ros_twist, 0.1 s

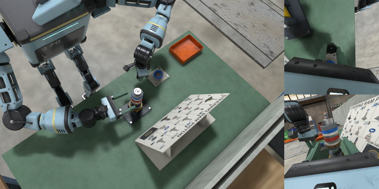R 523 103 961, 19 98 0, 98 -19 -1, 73. L 408 264 874, 0 0 -100, -91 42 0, 29. Camera 877 -201 1989, -30 33 -90, 61 78 8

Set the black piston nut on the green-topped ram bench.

right_twist: {linear: {x: 0.014, y: 0.093, z: -0.002}, angular: {x: 0.00, y: 0.00, z: 0.00}}
right_gripper: {position: 0.073}
left_twist: {linear: {x: 0.001, y: -0.001, z: -0.127}, angular: {x: 0.01, y: 0.01, z: -0.04}}
left_gripper: {position: 0.001}
